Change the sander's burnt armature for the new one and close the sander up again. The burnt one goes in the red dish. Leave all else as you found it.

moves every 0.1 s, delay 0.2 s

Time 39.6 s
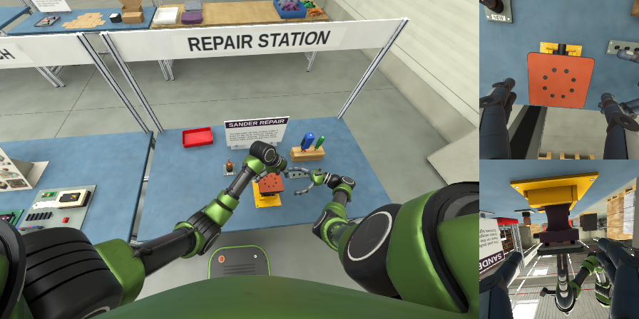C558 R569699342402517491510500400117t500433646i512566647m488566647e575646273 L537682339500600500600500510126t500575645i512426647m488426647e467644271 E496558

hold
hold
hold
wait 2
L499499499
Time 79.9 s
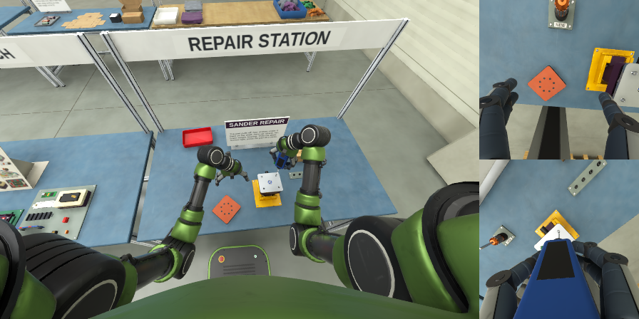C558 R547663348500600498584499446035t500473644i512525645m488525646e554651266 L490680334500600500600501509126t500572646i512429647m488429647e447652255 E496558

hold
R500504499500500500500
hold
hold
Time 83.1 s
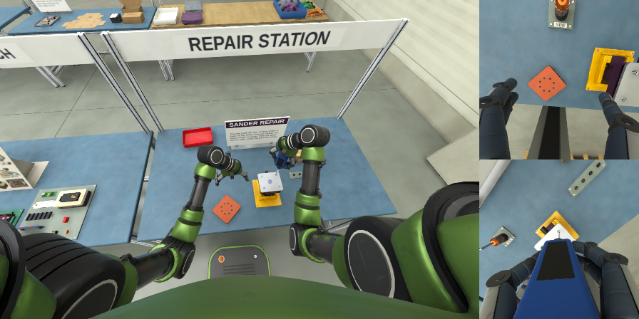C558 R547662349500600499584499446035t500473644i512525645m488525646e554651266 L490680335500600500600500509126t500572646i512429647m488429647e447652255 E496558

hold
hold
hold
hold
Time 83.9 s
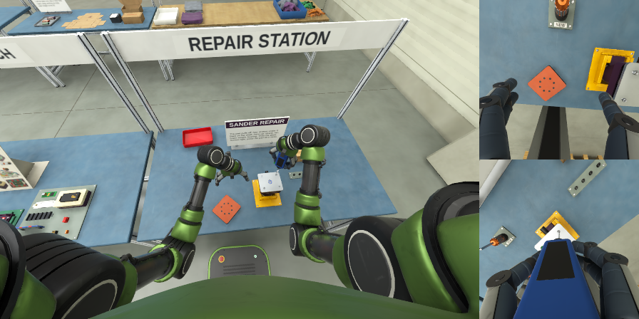C558 R547662349500600499584499446035t500473644i512525645m488525646e554651266 L490680335500600500600500509126t500572646i512429647m488429647e447652255 E496558

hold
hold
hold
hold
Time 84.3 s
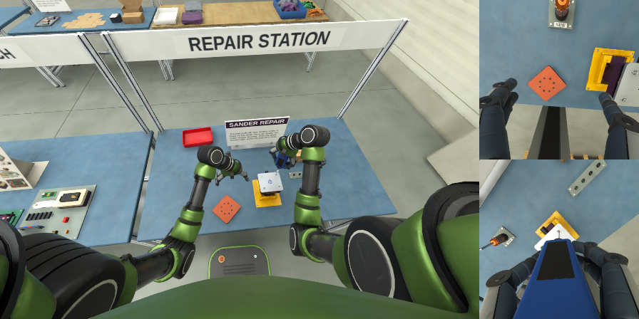C558 R547662349500600499584499446035t500473644i512525645m488525646e554651266 L490680335500600500600500509126t500572646i512429647m488429647e447652255 E496558

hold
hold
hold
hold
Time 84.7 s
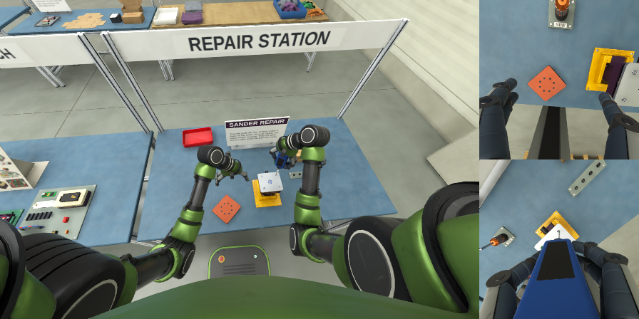C558 R547662349500600499584499446035t500473644i512525645m488525646e554651266 L490680335500600500600500509126t500572646i512429647m488429647e447652255 E496558

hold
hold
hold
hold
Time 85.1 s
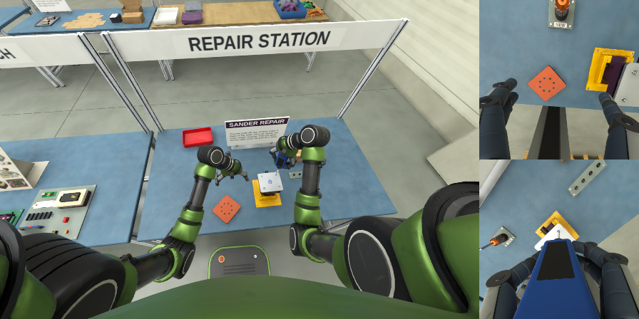C558 R547662349500600499584499446035t500473644i512525645m488525646e554651266 L490680335500600500600500509126t500572646i512429647m488429647e447652255 E496558

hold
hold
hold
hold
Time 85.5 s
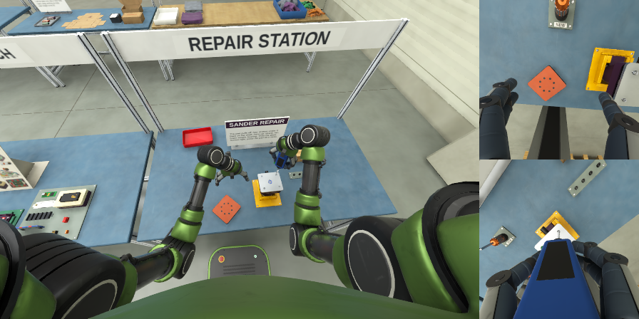C558 R547662349500600499584499446035t500473644i512525645m488525646e554651266 L490680335500600500600500509126t500572646i512429647m488429647e447652255 E496558

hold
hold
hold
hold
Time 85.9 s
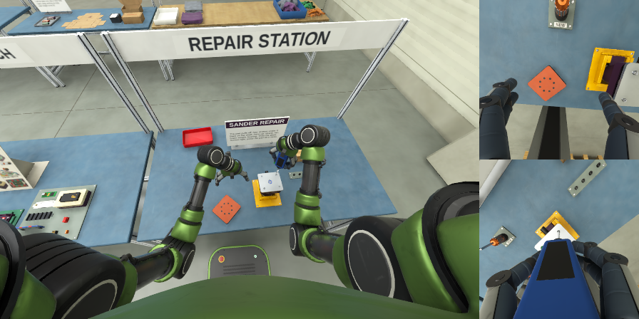C558 R547662349500600499584499446035t500473644i512525645m488525646e554651266 L490680335500600500600500509126t500572646i512429647m488429647e447652255 E496558

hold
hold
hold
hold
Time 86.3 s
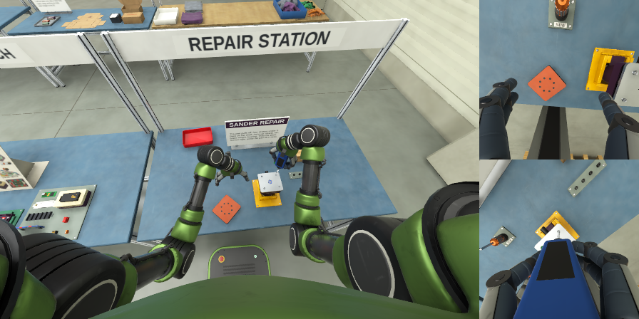C558 R547662349500600499584499446035t500473644i512525645m488525646e554651266 L490680335500600500600500509126t500572646i512429647m488429647e447652255 E496558

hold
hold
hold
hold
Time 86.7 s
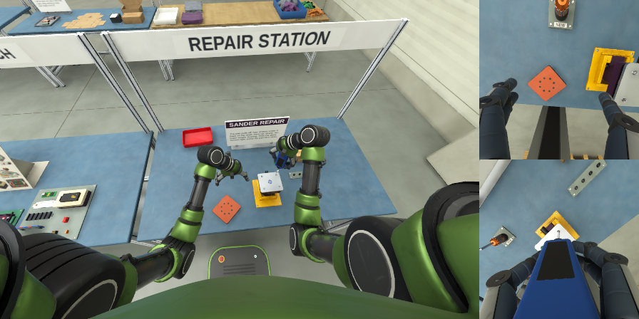C558 R547662349500600499584499446035t500473644i512525645m488525646e554651266 L490680335500600500600500509126t500572646i512429647m488429647e447652255 E496558

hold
R500504498500505500500
R500504498500510500500
R500504498499513500500
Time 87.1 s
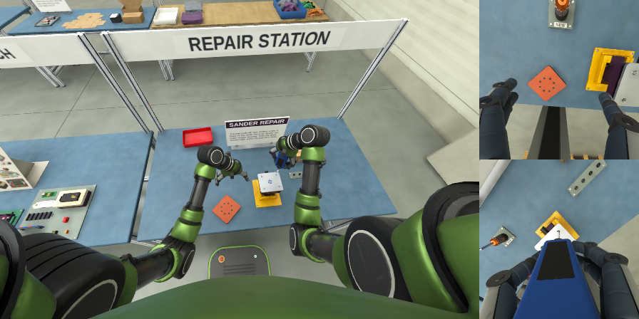C558 R547662349500600499584499446035t500473644i512525645m488525646e554651266 L490680335500600500600500509126t500572646i512429647m488429647e447652255 E496558

R500502498499513501500
R500493498499510501500
R503484501500507500500
R512481512500510500500
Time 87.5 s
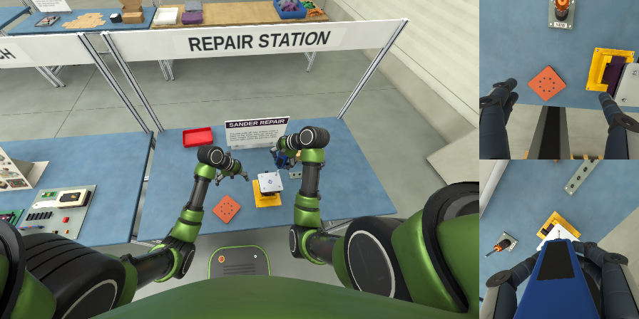C558 R547662349500600498577499436035t500473644i512525645m488525646e554651265 L490680335500600500600500509126t500572646i512429647m488429647e447652255 E496558

R524485524500517500500
R536494536500524500500
R544499544500529500500 L502500499
R548502548501531500500 L512500500
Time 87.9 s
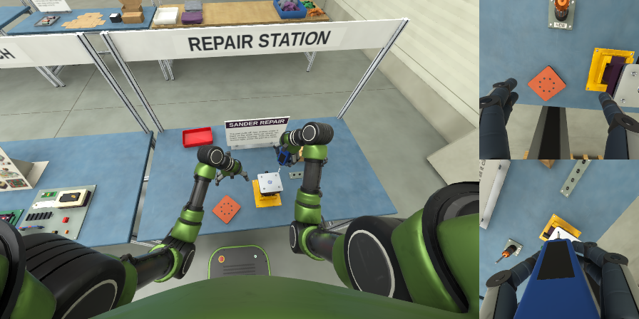C558 R550658352499600498568499427035t500473644i512525645m488525646e555650269 L490680334500600500600500509126t500572646i512429647m488429647e447652255 E496558

R549503549501532500500 L525500502
R549505549501532499500 L542501503500500499500
R547507548501530499500 L553501504
R545510545501522499500 L560501505
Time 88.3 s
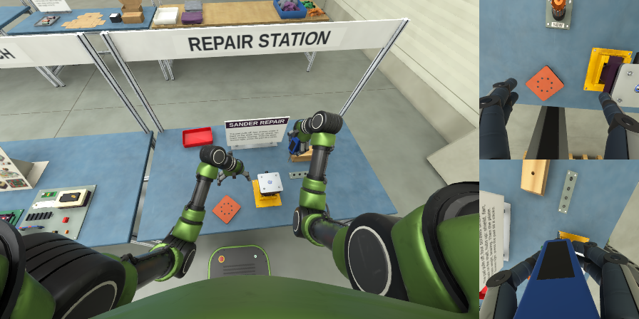C558 R566659367498600498539499408035t500473644i512525645m488525646e559647279 L494680335500600500600501509126t500572646i512429647m488429647e448651256 E496558

R541513541501513499500 L562501505
R539517539 L561502505
R536519537 L558504504
R533521534 L548506503501500498500
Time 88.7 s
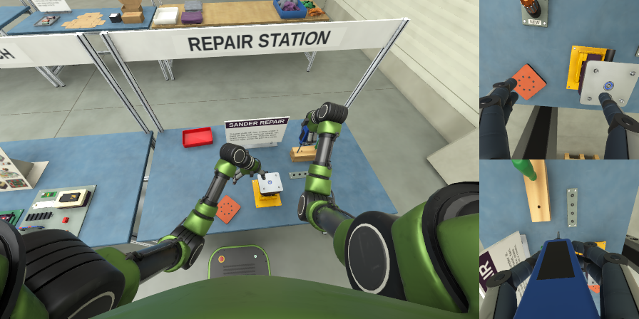C558 R583663385498600498510499401035t500473644i512525645m488525646e565640292 L516681337500600499600500509126t500572646i512429647m488429647e457648264 E496558

R529522530 L538509502
R520523521 L529511502
R510522511 L523511501
R502515503 L514508500
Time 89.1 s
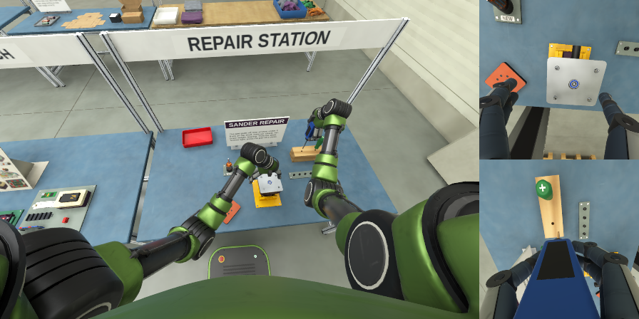C558 R594670395498600498509498400035t500473644i512525645m488525646e569635299 L531683338500600500600500509126t500572646i512429647m488429647e462646268 E496558

hold
hold
L499500498
hold
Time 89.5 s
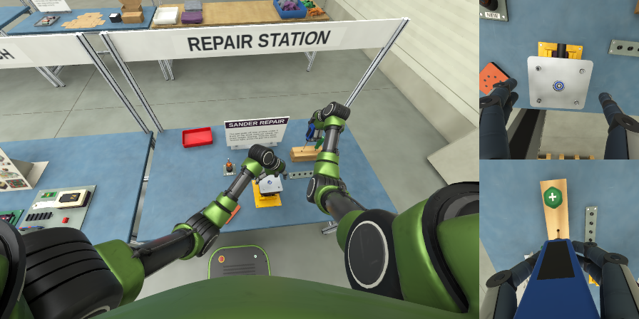C558 R596677399498600499509499400035t500473644i512525645m488525646e571634300 L537686338501600500600499509126t500572646i512429647m488429647e466645269 E496558

R499498499
L499499499
L499499499
hold
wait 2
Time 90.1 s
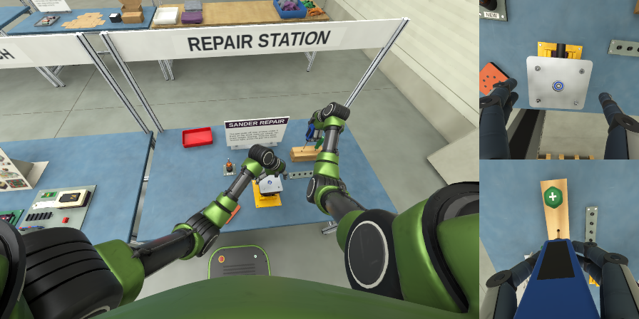C558 R597677399498600499510499400035t500473644i512525645m488525646e571634300 L537686339501600500600499509126t500572646i512429647m488429647e466645269 E496558

hold
R498497498 L498499499
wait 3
L499508498500499501500
L499516498500498501500i500501500m500501500
L499520497
L499516498
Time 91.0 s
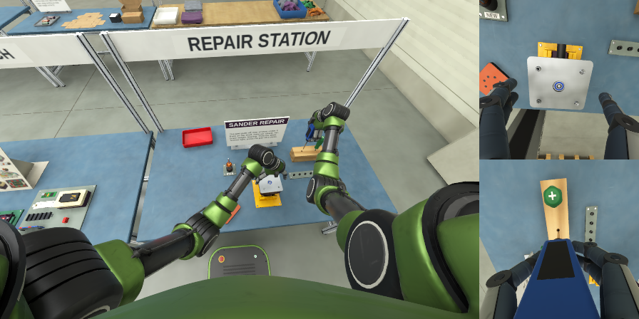C558 R596677399498600499510499400035t500473644i512525645m488525646e571634300 L537687339501600500600499510126t500572646i512429647m488429647e466645270 E496558

L499513498
L499511499
hold
L499503499
